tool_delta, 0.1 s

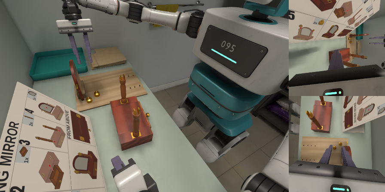R -259 329 557, 13 94 -32, -95 2 -32, 39. L -58 409 141, -41 62 67, -32 -79 53, 0. Base. Camera 1367, 4 70 71, 100 -6 0

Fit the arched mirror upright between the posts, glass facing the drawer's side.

R497519490503470493500 L500500500 B500500500
